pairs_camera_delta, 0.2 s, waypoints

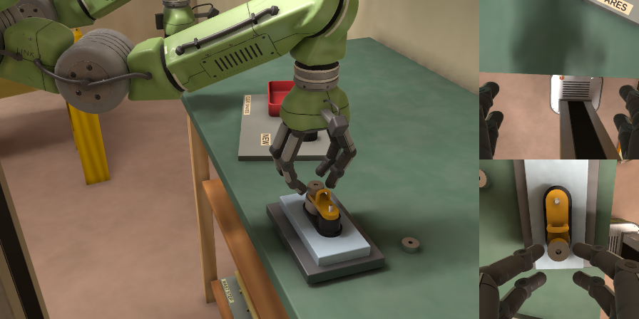R 108 26 757, 3 86 50, -96 17 -22, 30, tips 18 -23 146, 18 23 147, -18 23 146, -18 -23 147. L -128 -199 1143, 3 87 50, 30 47 -83, 126, tips 18 74 147, 18 -74 147, -18 -74 147, -18 74 147. Base. Camera 491, -3 -87 -50

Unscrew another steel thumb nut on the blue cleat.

R: position x=+2 y=+1 z=+0 rotation rx=+0.1 ry=+6.6 rz=+3.6 grip=+1 thumb thumb_x=+0 thumb_y=+0 thumb_z=+0 index index_x=+0 index_y=+0 index_z=+0 middle middle_x=+0 middle_y=+0 middle_z=+0 ring ring_x=+0 ring_y=-1 ring_z=+0 | L: position x=+0 y=+0 z=+0 rotation rx=+0.0 ry=+0.0 rz=-0.1 | base forward=+0 left=+0 turn_left=+0.0
